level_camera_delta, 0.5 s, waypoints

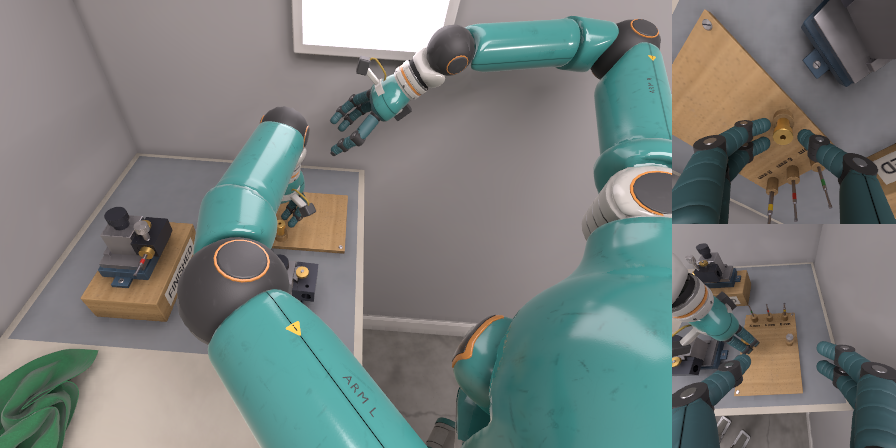R 24 386 596, -70 71 5, 6 -1 100, 72, tips 0 -45 146, 12 44 147, -12 44 146. L -90 533 497, -11 99 13, -75 0 -66, 29, tips 0 24 146, 12 -23 147, -12 -23 147. Base. Camera 587, 3 73 68, 100 -4 0

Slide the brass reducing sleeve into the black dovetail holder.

R500500500500500500501t500500500i500501500m500501500 L500500500500500500481t500491500i500508500m500511500
